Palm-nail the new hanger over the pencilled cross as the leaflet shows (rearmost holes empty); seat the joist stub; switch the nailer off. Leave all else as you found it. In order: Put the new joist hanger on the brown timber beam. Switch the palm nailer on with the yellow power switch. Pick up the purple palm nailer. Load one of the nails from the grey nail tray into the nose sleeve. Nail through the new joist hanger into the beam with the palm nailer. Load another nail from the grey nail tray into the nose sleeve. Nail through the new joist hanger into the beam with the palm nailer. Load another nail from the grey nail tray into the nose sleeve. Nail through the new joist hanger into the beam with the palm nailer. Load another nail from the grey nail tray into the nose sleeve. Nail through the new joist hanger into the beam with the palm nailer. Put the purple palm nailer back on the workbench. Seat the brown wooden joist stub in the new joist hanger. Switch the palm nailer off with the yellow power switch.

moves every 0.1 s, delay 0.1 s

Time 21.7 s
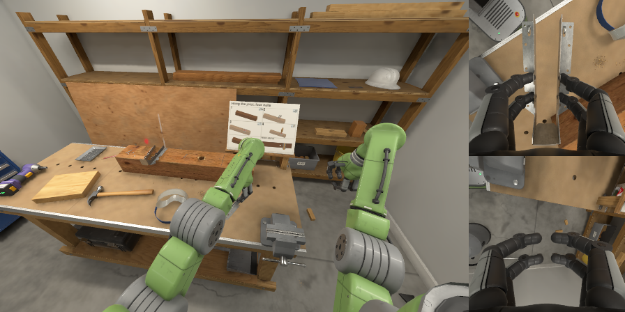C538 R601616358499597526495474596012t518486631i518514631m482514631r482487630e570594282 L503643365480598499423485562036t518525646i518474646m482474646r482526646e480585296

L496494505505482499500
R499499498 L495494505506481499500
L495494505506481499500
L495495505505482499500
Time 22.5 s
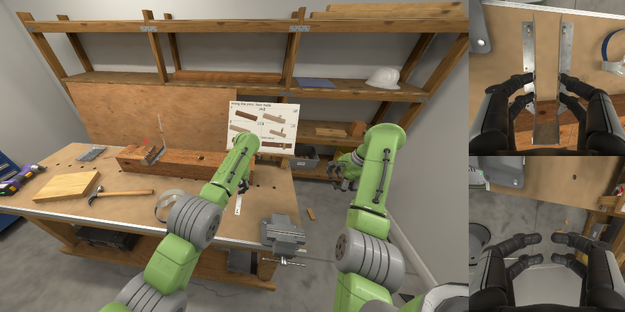C538 R601616358499597526495474596012t518486631i518514631m482514631r482487630e570594282 L500639370483599504402483509036t518525646i518474646m482474646r482526646e478583297

R499499498 L495494505504481498500
L496495505504481498500
L496495505504481497500
L496495505504482497500
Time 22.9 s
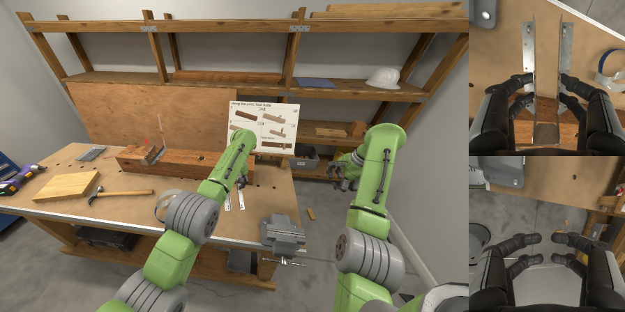C538 R601617358499597526495474596012t518486631i518514631m482514631r482487630e570594282 L499637373485599505403487480036t518525646i518474646m482474646r482526646e477581299

L495494505505482497500
L495494505505481498500
L495494505504481498500
L496494505504481497500
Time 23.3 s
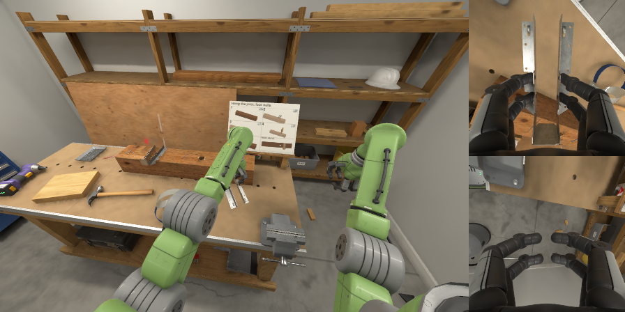C538 R601617358499597526495474596012t518486631i518514631m482514631r482487630e570594282 L497636376488599508412492454036t518525646i518474646m482474646r482526646e476580299

L496495505504481497500
R499499499 L496495505504481497500
L496495505504481497500
L495495505504481497500
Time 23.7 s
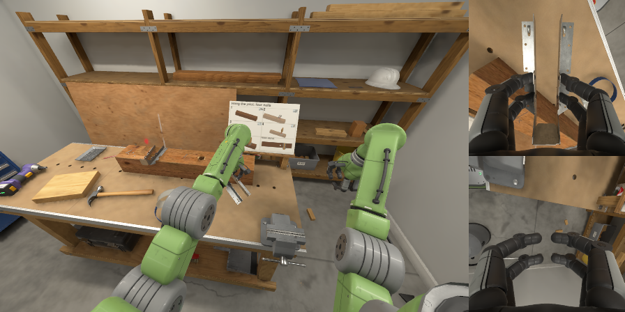C538 R601617358499597526495474596012t518486631i518514631m482514631r482487630e570594282 L496634379489599510428499431036t518525646i518474646m482474646r482526646e475579301

L495495505503482497500
R499499498 L495494505503482496500
L496494505503481495500
L496494505503481496500
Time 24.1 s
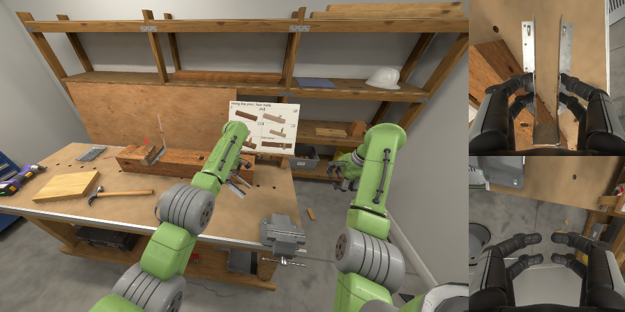C538 R601617358499597526495474596012t518486631i518514631m482514631r482487630e570594282 L495632382491599511450505414036t518525646i518474646m482474646r482526646e474578302

R499499499 L496495505503481496500
L495495505503481496500
L495494505503481496500
L495494505503481496500
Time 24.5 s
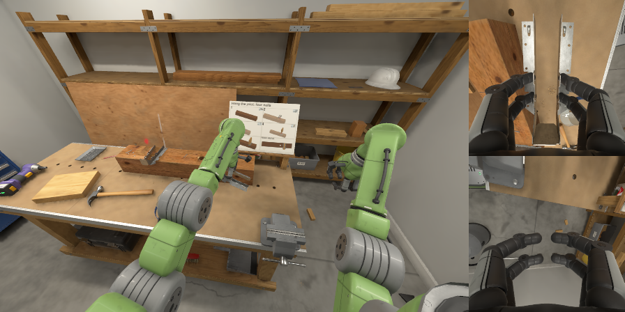C538 R601617358499597526495474596012t518486631i518514631m482514631r482487630e570594282 L494630385493599513477511403036t518525646i518474646m482474646r482526646e473577303

R499499498 L496495505503482496500
L496495505503482496500
L496494505503481496500
L495494505503481496500
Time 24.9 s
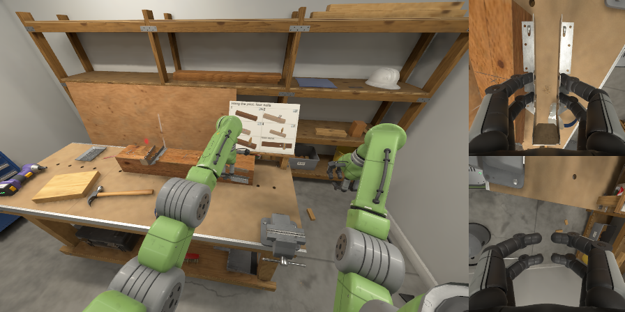C538 R601617358499597526495474596012t518486631i518514631m482514631r482487630e570594282 L492629388495599515501515401036t518525646i518474646m482474646r482526646e472575304

L495495505503481495500
L496495505503481495500
L496494505502481495500
L495494504502482495500
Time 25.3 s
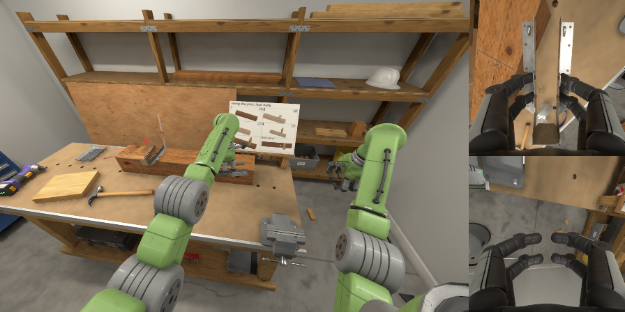C538 R601617358499597526495474596012t518486631i518514631m482514631r482487630e570594282 L491627391497598518533518407036t518525646i518474646m482474646r482526646e471574305

L495495504502482495500
L496495505502481495500
R499500499 L496494505501481494500
L495494505501482494500
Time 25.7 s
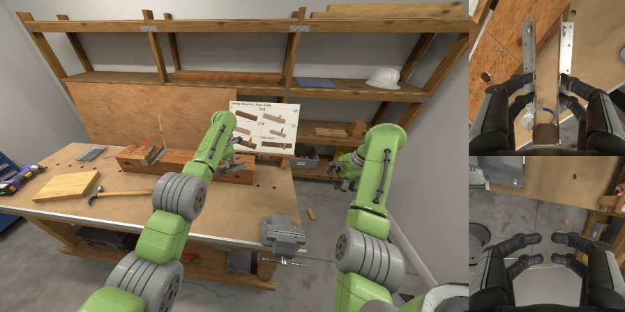C538 R601617358499597526495474596012t518486631i518514631m482514631r482487630e570594282 L490625394498598520558517421036t518525646i518474646m482474646r482526646e470573307

L495495505502482494500
L496495505502481495500
L496495504501481495500
L496494505502482494500
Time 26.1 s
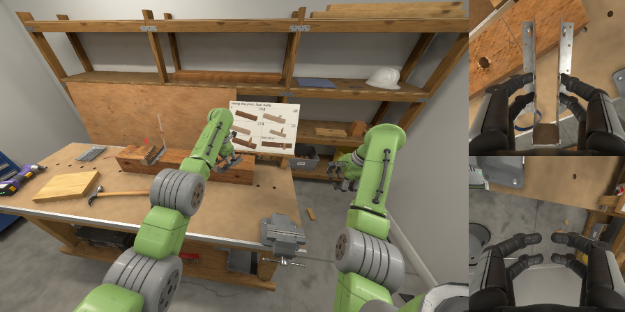C538 R601617358499597526495474596012t518486631i518514631m482514631r482487630e570594282 L488623397501598521579512440036t518525646i518474646m482474646r482526646e469571308

L496494505502482494500
R499499498 L495495504502481495500
R499499498500501500500 L495495505502481495500
L495495505501482494500
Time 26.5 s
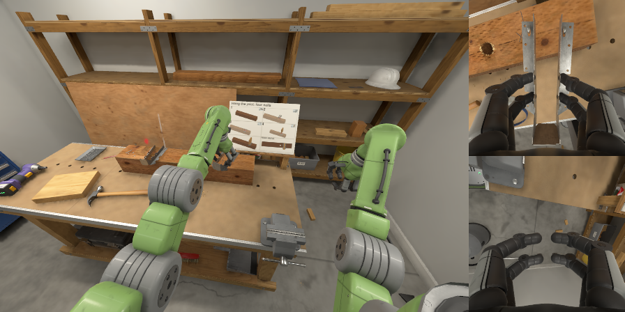C538 R601617358499597526495474596012t518486631i518514631m482514631r482487630e570594282 L487621399503597523592507461036t518525646i518474646m482474646r482526646e468570309

L496495503501486495500
L497496501501490497500
L498497500501494499500
hold
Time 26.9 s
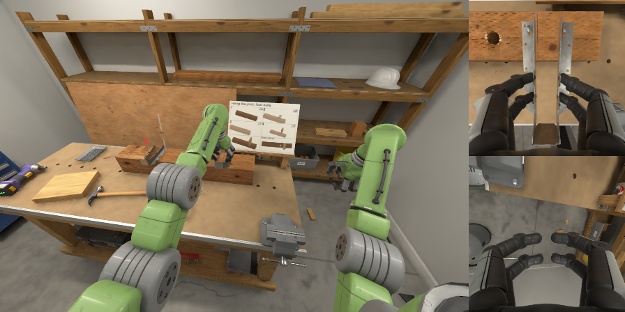C538 R601617358499597526496474596012t518486631i518514631m482514631r482487630e570594282 L486620402504597525599501484036t518525646i518474646m482474646r482526646e467569310

hold
hold
B503501500
B511504499
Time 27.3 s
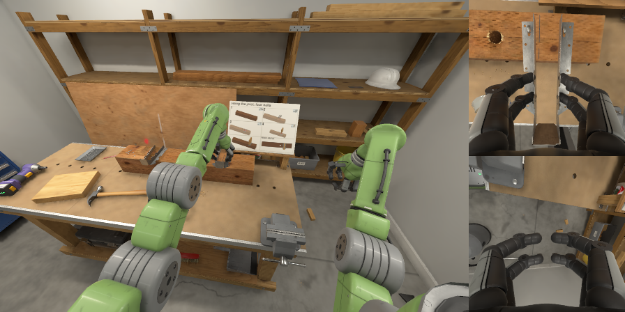C538 R601617358499597526496474596012t518486631i518514631m482514631r482487630e570594282 L486620402503597526599500487036t518525646i518474646m482474646r482526646e467568310

B521508497
B531512496
B539515496
B542516495
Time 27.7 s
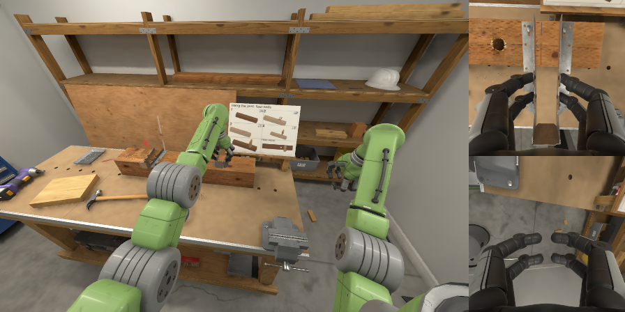C538 R601617359499596527496473596012t518486631i518514631m482514631r482487630e569595287 L485619403503596527599501487036t518525646i518474646m482474646r482526646e465569315

B541515495
B536513496
B527510497
B516506498
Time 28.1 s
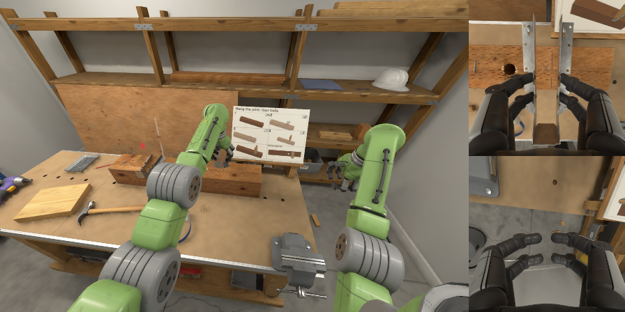C539 R602617358499597525495475597012t518486631i518514631m482514631r482487630e572594280 L486620402503597525599500487036t518525646i518474646m482474646r482526646e468568308

hold
hold
hold
hold
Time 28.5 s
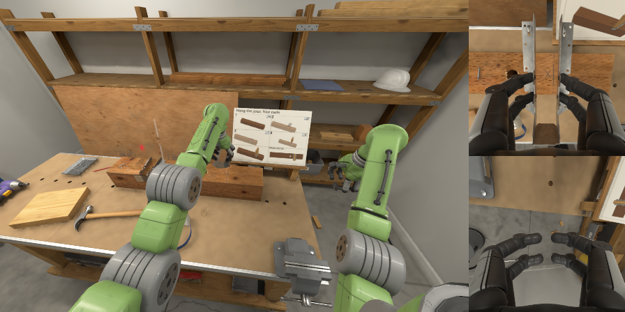C538 R602617357499597526496474596012t518486631i518514631m482514631r482487630e571594281 L486619401503597526599500487036t518525646i518474646m482474646r482526646e467569309

R498500503
hold
hold
hold
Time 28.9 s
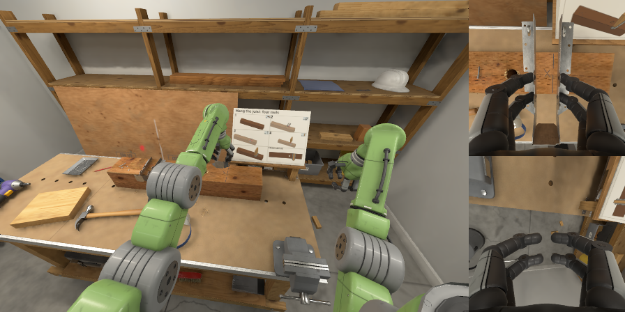C538 R601617359499597526496474596012t518486631i518514631m482514631r482487630e570594282 L486620402503597526599500487036t518525646i518474646m482474646r482526646e467568311

hold
hold
R499499498
R498503500e500504503 L498503499e500503502
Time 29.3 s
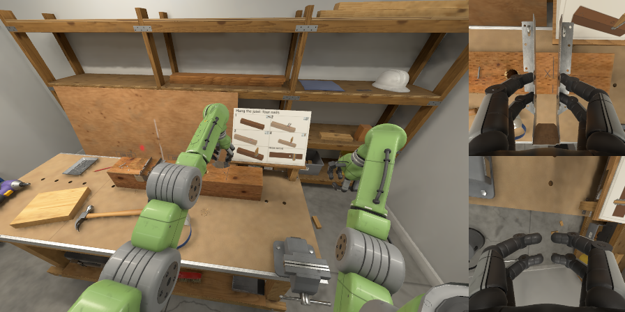C538 R602617358499597526496474596012t518486631i518514631m482514631r482487630e571594282 L486619402503597526599500487036t518525646i518474646m482474646r482526646e467568310

R498510500e500511502 L498510499e500510502
R499516499e501517502 L498517499e500516502
R499516498e501517502 L499516498e500516502
R499509498e500511502 L499509497e500511502
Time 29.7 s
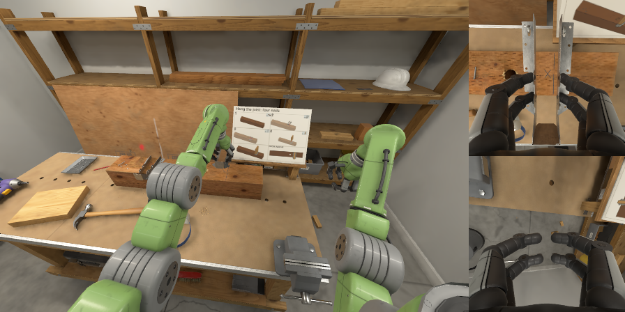C538 R601617358499597526496474596012t518486631i518514631m482514631r482487630e571595282 L486620402503597526599500487036t518525646i518474646m482474646r482526646e467569310

R499502498
hold
hold
hold
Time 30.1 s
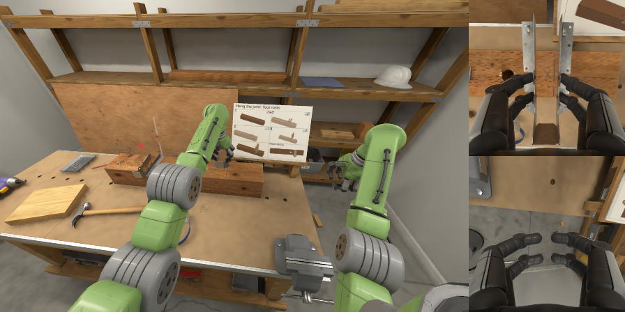C538 R601617358499597526496474596012t518486631i518514631m482514631r482487630e570594282 L486620402503597526599500487036t518525646i518474646m482474646r482526646e467569310

hold
L499508500e500507504
Re501500502 L499515500e500516505
Re500499502 L498512499e500514504
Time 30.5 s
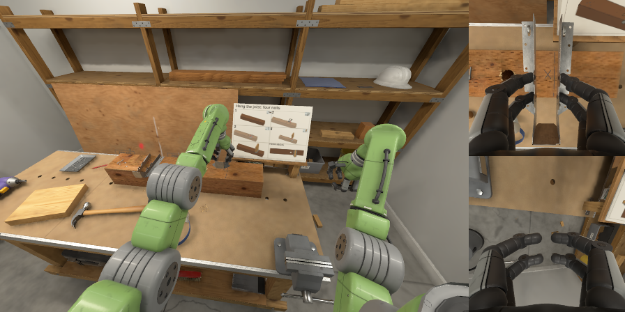C538 R602617358499597526496474596012t518486631i518514631m482514631r482487630e571595282 L486620402503597526599500487036t518525646i518474646m482474646r482526646e467570311

Re500498502 Le500505503
hold
L499500497
hold
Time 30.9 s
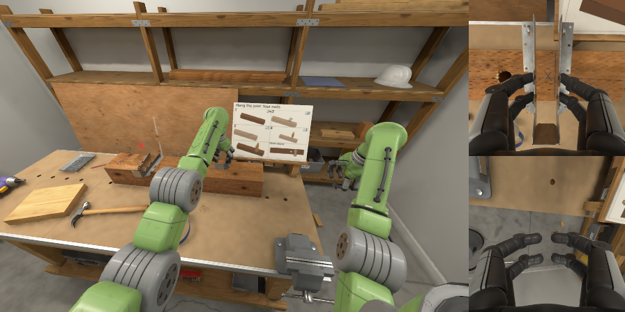C538 R601616358499597526496474596012t518486631i518514631m482514631r482487630e570593282 L485623403503597526599500487036t518525646i518474646m482474646r482526646e467572311

L499499498
L499500497
L498507490
L498514483500500499500
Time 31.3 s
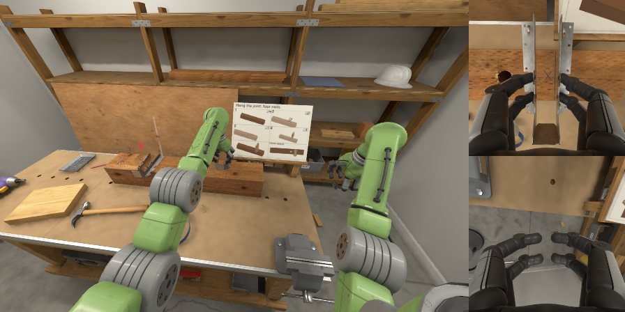C538 R602616358499597526496474596012t518486631i518514631m482514631r482487630e570593282 L485623402503597526599500487036t518525646i518474646m482474646r482526646e467573311

L498518480
L498518482
L499518487499500500500
L499517493
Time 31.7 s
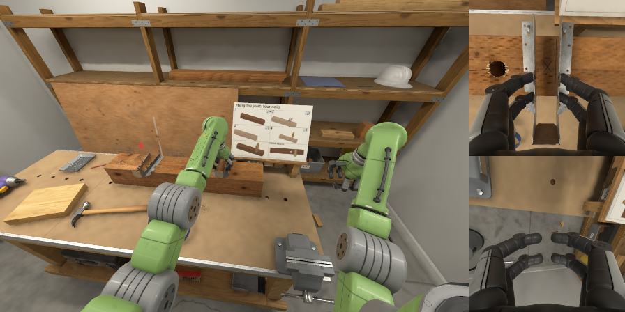C538 R601616358499597526496474596012t518486631i518514631m482514631r482487630e570593282 L485629397504596526599500487036t518525646i518474646m482474646r482526646e466581304

L499510497
L499504498
hold
hold
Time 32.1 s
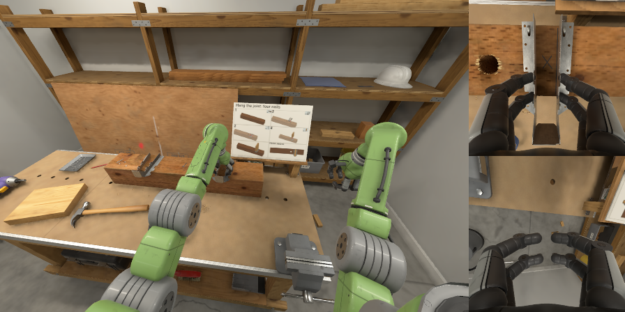C538 R602616358499597526496474596012t518486631i518514631m482514631r482487630e570593282 L485635394504597525599500487036t518525646i518474646m482474646r482526646e466584303

hold
hold
hold
L498501498
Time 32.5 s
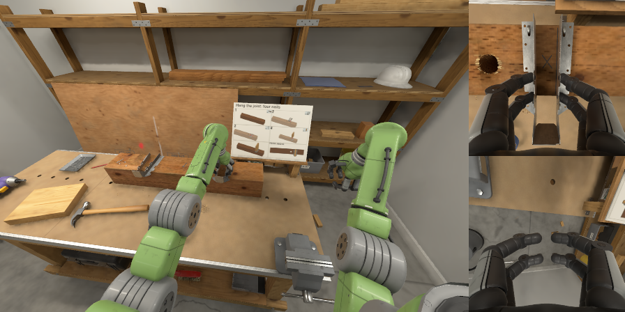C538 R602616358499597526496474596012t518486631i518514631m482514631r482487630e570593282 L485635394504597525599500487036t518525646i518474646m482474646r482526646e466584303

L498502497e500505500
L498503497
L499503498
L499503498
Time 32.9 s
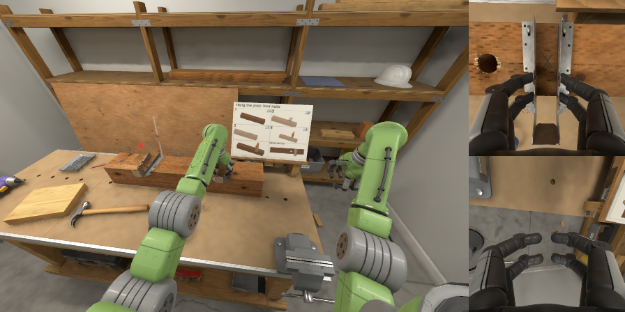C538 R602616358499597526496474596012t518486631i518514631m482514631r482487630e570593282 L485636394504597525599500487036t518525646i518474646m482474646r482526646e465585303

L499504498
L499504498
L499504498
L499506498
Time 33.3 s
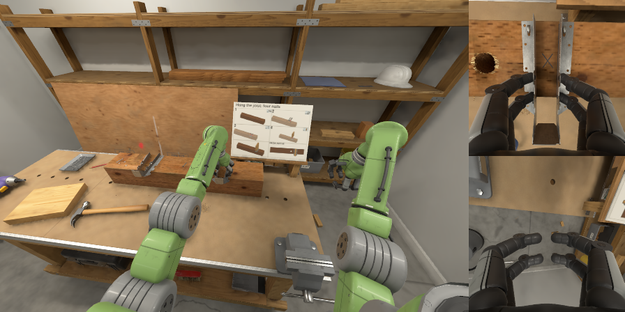C538 R602615358499597526496474596012t518486631i518514631m482514631r482487630e571593282 L485637394504597526599500487036t518525646i518474646m482474646r482526646e465586303

L499499499500500500500
hold
hold
Lt500483494m500522493
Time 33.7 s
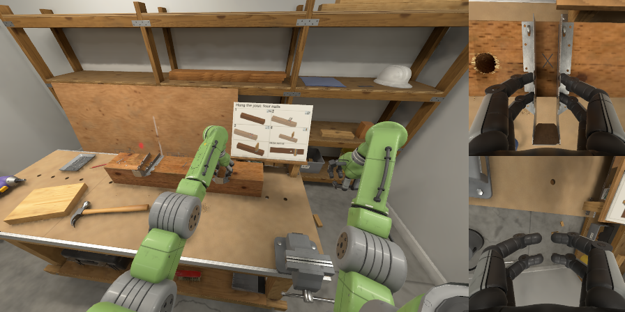C538 R602615359499597526496474596012t518486631i518514631m482514631r482487630e571593283 L485637394504597526599500487036t518525646i518474646m482474646r482526646e466586303

hold
hold
Lt500485495i500522493m500520494r500479494
L499500498t500493498i500510498m500509498r500490498
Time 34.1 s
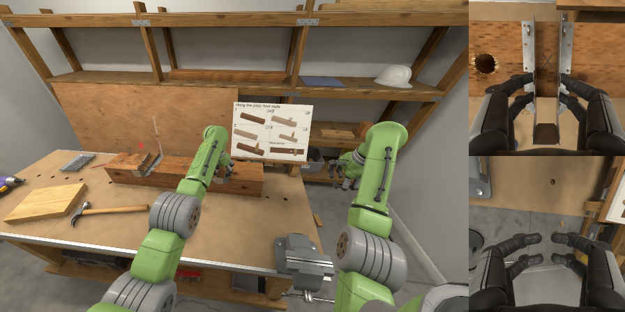C538 R601615358499597526496474596012t518486631i518514631m482514631r482487630e570593282 L485637394504597526599500487036t518525646i518474646m482474646r482526646e465586303

Lt500501500i500500501m500500501r500500501
Lt500501500i500499500m500499500r500501500
Lt500501500i500499500m500499500r500501500
Lt500502500i500498499m500498499r500502499
Lt500504500i500497500m500496500r500504500
Lt500510500i500490500m500489500r500511500
Lt500514500i500486500m500481500r500519500
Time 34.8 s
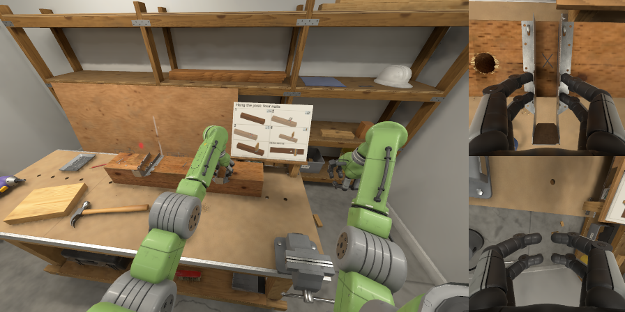C538 R602615358499597526496474596012t518486631i518514631m482514631r482487630e571593282 L485637394504597526599500487045t518530646i518470646m482471646r482529646e465586303

Lt500514500i500486500m500478500r500522500
Lm500488500r500512500
Lr500503500
Lm500502500r500497500
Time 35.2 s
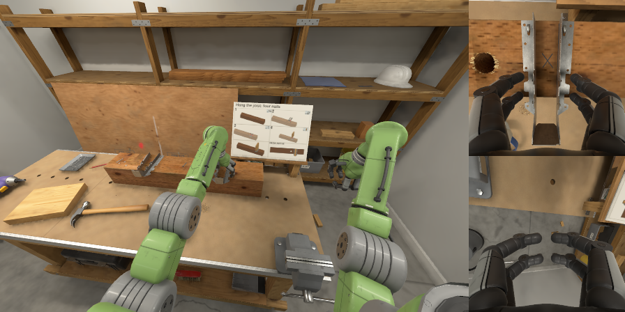C538 R602615358499597526496474596012t518486631i518514631m482514631r482487630e571593282 L485638394504597526599500487074t518545646i518456646m482451646r482549646e465586303

Lm500503500
hold
L499498498
L499497498
Re500499502 L499493499e501502504
L499487499
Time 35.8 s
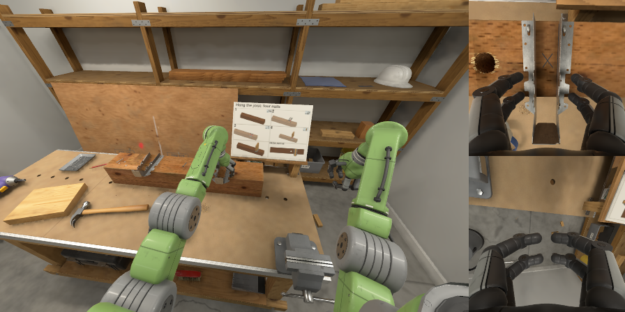C538 R602615358499597526496474596012t518486631i518514631m482514631r482487630e571593282 L485637394504597526599500487076t518546646i518454646m482453646r482547646e465586303

L499478501
L499470504
L500468507
L500471509
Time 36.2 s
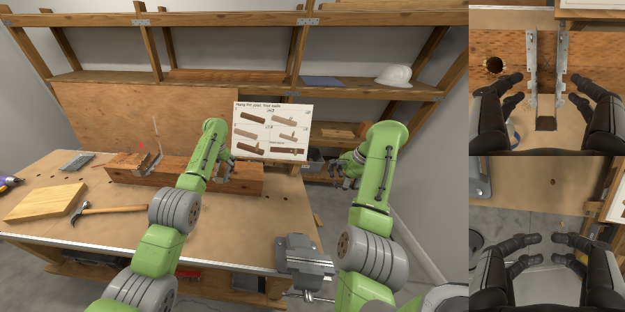C538 R602615358499597526496474596012t518486631i518514631m482514631r482487630e570592282 L485628395504597526599500487076t518546646i518454646m482453646r482547646e466581304

L500479508
L500489504
L499495501500500500500
hold
